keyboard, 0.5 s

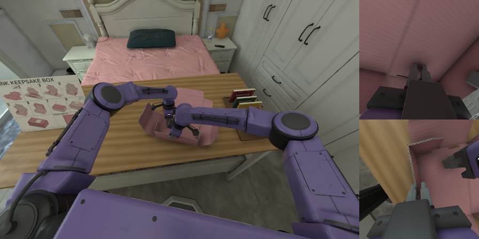R -40 607 348, -30 95 7, 23 0 97, 13. L -70 660 461, -6 97 -25, 10 -24 -97, 12. Base. Head 10 53. Camera 678, 0 80 60, 100 0 0

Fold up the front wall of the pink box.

R> a1 s2 x13 L> x1
